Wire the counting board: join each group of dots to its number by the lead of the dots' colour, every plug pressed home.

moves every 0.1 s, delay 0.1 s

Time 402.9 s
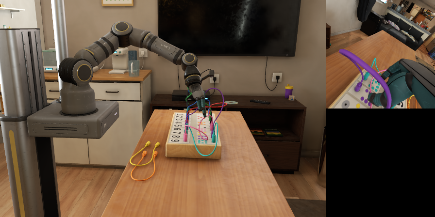C515 R538580527527596497489500401015t513520604i512559605m505536562e456508580

R500495500500500501500
R500493500500500502500
R500492500501500503500
R499492500501500503500
R499492500501500503500
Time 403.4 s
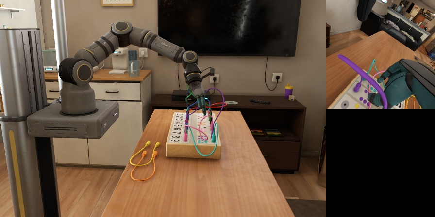C515 R538578527525597497489500401015t513520604i512559605m505536562e456508579

R499492501
R500492500500500502500
R500492500500500503500
R500492500
R500492500501500503500
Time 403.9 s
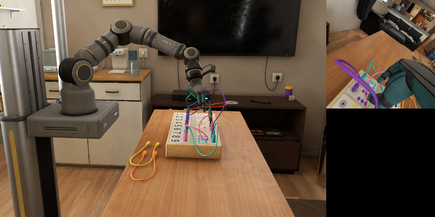C515 R538575527522598497489500401015t513520604i512559605m505536562e456507578

R500492501501500503500
R500492500
R499492500500500503500
R499492500
R500492500500500503500
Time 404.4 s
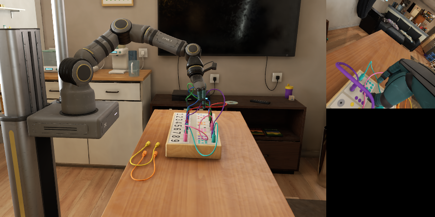C515 R537572528518598498489500401015t513520604i512559605m505536562e456506577

R500492501
R500492500501500503500
R500492501
R500492500501500503500
R500492500500500503500
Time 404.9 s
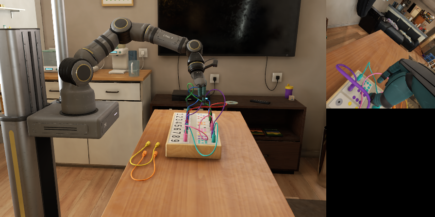C515 R537569528515599498489500401015t513520604i512559605m505536562e457505576

R499492500500500503500
hold
hold
hold
R500499499
hold
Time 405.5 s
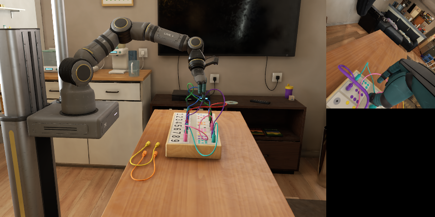C515 R537566529512599498489500401015t513520604i512559605m505536562e457504575

hold
R499486496500496498500
R497472491500492496500
R494463486500487492500
R491464481500483490500
R490475478500481488500
R490486477501479488500
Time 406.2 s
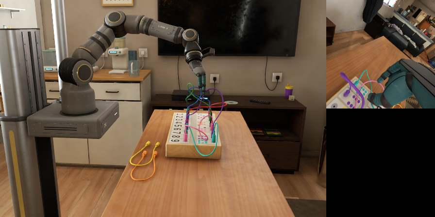C515 R536557525519598500500500400015t513520604i512559605m505536562e450497573

R490495476502479488500
R490499476503479488500
R490501476503479488500
R490501476504479488500
R491502476505479489500
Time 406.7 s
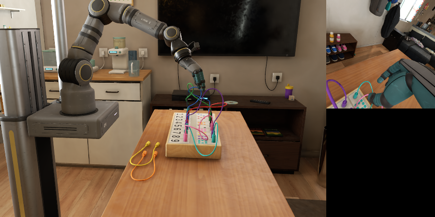C515 R532553516535593512532500405015t513520604i512559605m505536562e436483560

R491503476506479489500
R492502479506482490500
R493500482505485491500
R494497484504487493500
R495498484504487494500
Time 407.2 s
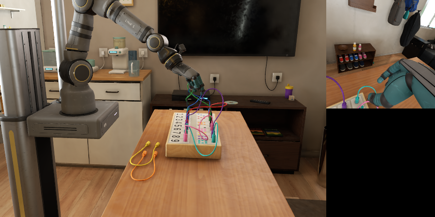C515 R529555509541587527553501415015t513520604i512559605m505536562e430478543

R494498483504486494500
R496498483505486493500
R497498483505486492500
R498498484505487492500
R497499486504489494500
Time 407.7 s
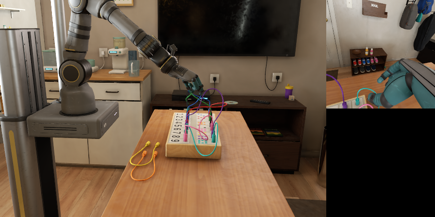C515 R527554503542581540568501427015t513520604i512559605m505536562e429478536

R498499490503491496500
hold
R499500497
hold
R500500499
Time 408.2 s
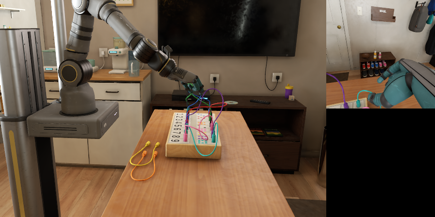C515 R526554500541577548576500435015t513520604i512559605m505536562e432479534

hold
hold
B495503500
B485510501
R499499501500500499500 B471519501
R497498502500500499500 B460526501
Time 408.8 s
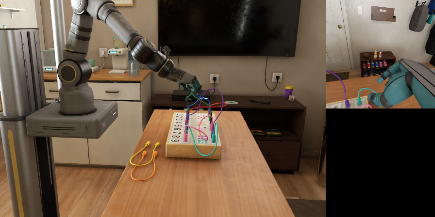C515 R523554502541577549576501435015t513520604i512559605m505536562e430479536

B451531502
B448534502
B448534502
B452531502
B460526502
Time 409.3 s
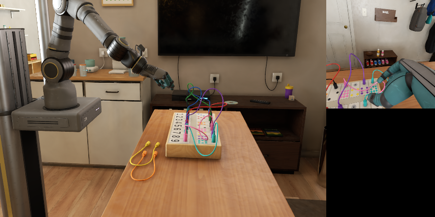C515 R500554521542577549576500435015t513520604i512559605m505536562e409479553

B471519501
B485510500
hold
hold
hold
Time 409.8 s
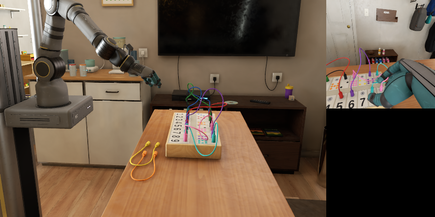C515 R491554529541577549576500435015t513520604i512559605m505536562e398479563

hold
hold
hold
R499510495502496499500
R498521490504492497500
R497534484506487496500
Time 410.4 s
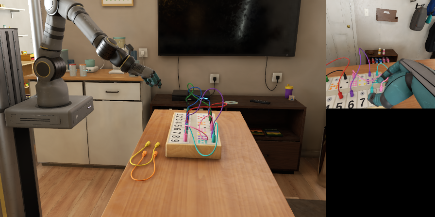C515 R491554529541577549577500436015t513520604i512559605m505536562e398480562

R497541481508484494500
R496547479509482494500
R495552478510481494500
R495557479509483495500
R496561482509485496500
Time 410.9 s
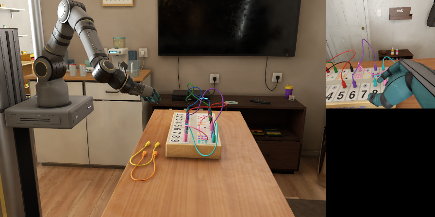C515 R490570522534568565589500454015t513520604i512559605m505536562e414490551

R497563487507489497500
R498563491505492498500
R499559496504494498500
R500554501503496499500
R502545508502497499500
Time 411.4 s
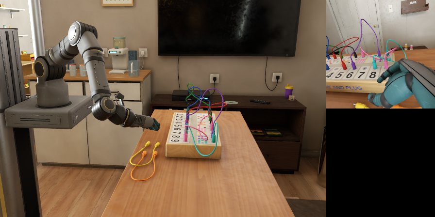C515 R488594517525560576595500469015t513520604i512559605m505536562e426511535

R504536514
R506526518
R505519518e508509505
R504511513
hold
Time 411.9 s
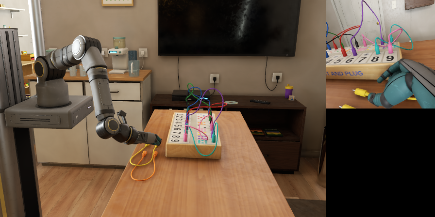C515 R490609523523559578596500472015t513520604i512559605m505536562e430521533

hold
hold
hold
R502503506
R504507512
R505510517
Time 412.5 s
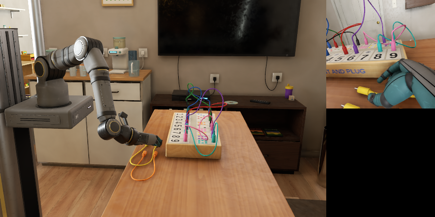C515 R490610525523559577596500472015t513520604i512559605m505536562e431522534

R505511517500501500500
R504510514
R503508511
R502505507
hold
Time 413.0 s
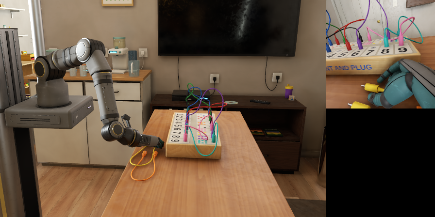C515 R492614530524559577596500471015t513520604i512559605m505536562e432523535

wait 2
Rt499502500i500498500
Rt499504500i500496500
hold
R500500500t499504500i500495500
Rt499504500i500495500
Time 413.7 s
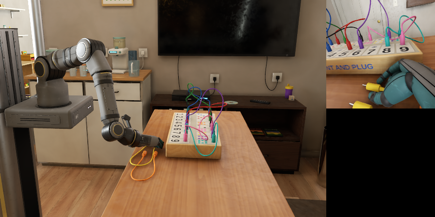C515 R492614531524559577596500471011t513523604i513557605m505536562e432523535

Rt499504500i500495500
Rt499504500i500495500
Rt499504500i500495500
Rt500505500i501495500
Rt499502500i500498500
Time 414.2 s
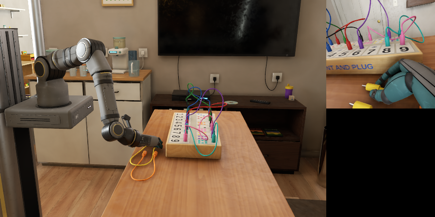C515 R492614531524559577596500471004t513527605i513551606m505536562e432523535

Rt500507497i501492497m500500499
Rt500513495i502486494m500500497
Rt501515494i503485494
Rt500510497i501492497m500500497
Rt500508498i501493498m500500497
hold
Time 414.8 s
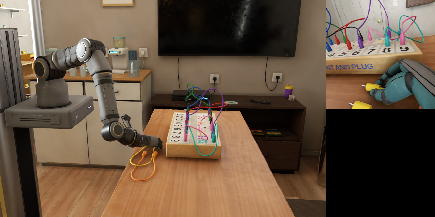C515 R492614531524559577596500471002t514528604i513549605m505537559e432523535

Rm500500497
hold
hold
R500498500m500500498
R500494500
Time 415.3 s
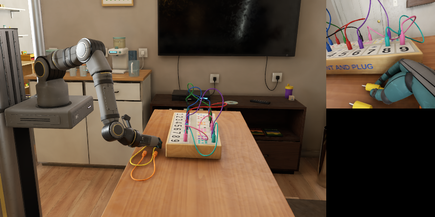C515 R492614531524559577596500471002t514528604i513549605m506537556e432523535

R500489500
R500485500m500501498
R500487500
hold
hold
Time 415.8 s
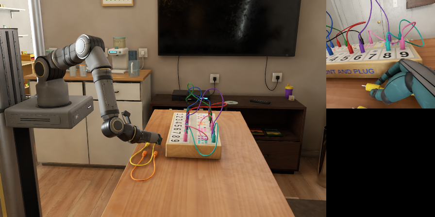C515 R492610531524559577596500471003t513528604i513549606m506538553e432520536

hold
hold
hold
hold
hold
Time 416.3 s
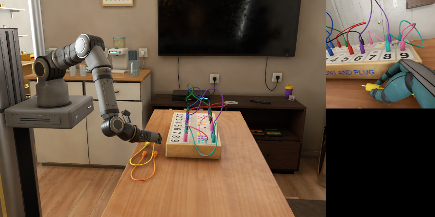C515 R492610531524559577596500471003t513528604i513549606m506538553e431519536

hold
hold
R500486500t501510497i502490497
R500471500499500500500t501514495i502487494
R500452501497499500500i502486494
R499442502495499500500t502517494i503484494
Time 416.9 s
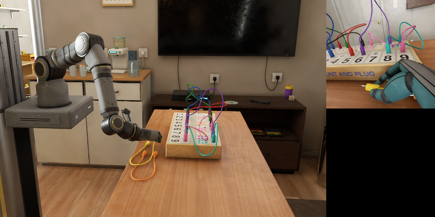C515 R492607531524559577596500471002t513528604i513549605m506538553e431517537

R498435505489497500500t502520492i503481492
R497433507485497500500t502523491i504478490
R496433509480495499500t503525489i503475487e468448539
R496435509478495498500t505527487i502473485
R495437510477494497500t507530485i505470483
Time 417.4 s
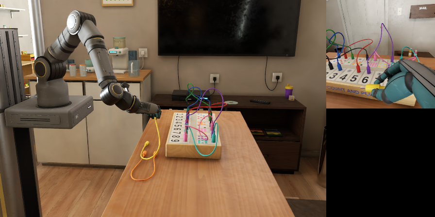C515 R491583533522570568596495474001t511530604i515548605m506538553e421496547

R496438510478494496500
R495439510478493495500i506471483
R495440509478493494500t507530484
R495441509479492493500
R495442509479492492500
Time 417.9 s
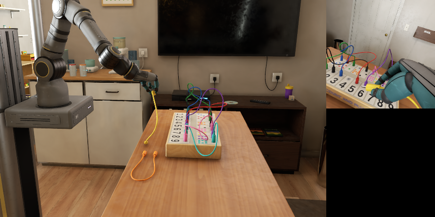C515 R489559536522587545597483485001t512529604i513548605m506538553e404482560

R495443509480492491500
R495445509480492491500t503523489i505477488
R495449508482492491500t501516494i503484493m500500499
R496453508484492492500t499513495i502486494
R497459506486492492500
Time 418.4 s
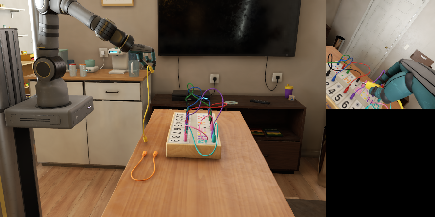C515 R487535539530593520595468504001t516530604i513549605m506538552e384477566

R497465505488493493500i503485494
R498471504490494494500
R498477503492496495500
R499485502
R500492501498499498500
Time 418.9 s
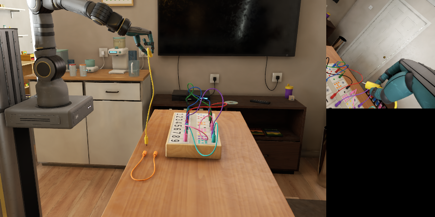C515 R486523541537593509591462517001t516529604i514549605m506538552e379477567

hold
hold
hold
hold
hold
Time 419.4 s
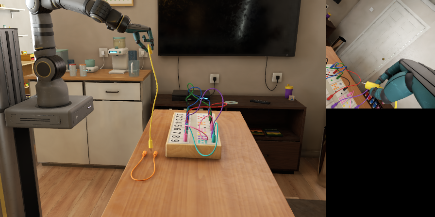C515 R486521541538592508590461518001t516529604i515549605m506538552e378477567

B500496500
B500485500
B500471500
B500457499
Rt498514496m500500501 B500447499
